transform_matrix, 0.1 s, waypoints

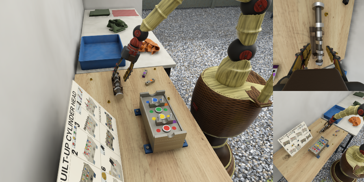R 654 -160 80, 43 0 -90, 90 2 43, 60. Base. Camera 722 709 659, -15 -76 -63, -98 18 1
matrix: -0.017 0.901 0.433 0.654 1.000 0.017 0.005 -0.160 -0.003 0.433 -0.901 0.080; gripper: 0.060
base: 0.000 0.000 0.000

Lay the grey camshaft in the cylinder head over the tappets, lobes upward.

matrix: -0.003 0.897 0.441 0.668 1.000 0.007 -0.008 -0.159 -0.010 0.441 -0.897 0.054; gripper: 0.048
